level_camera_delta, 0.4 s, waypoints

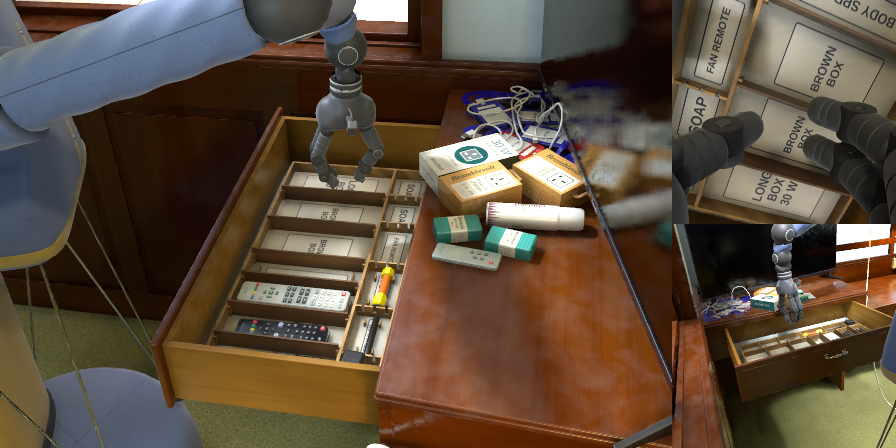R -43 966 1428, -6 100 -3, -99 -6 -8, 30, tips 0 -27 177, 15 26 179, -15 26 178. Base. Camera 1823, -4 61 79, 100 7 0

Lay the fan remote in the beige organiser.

R582458388503449498501t500500500i500500500m500500500 B500500500
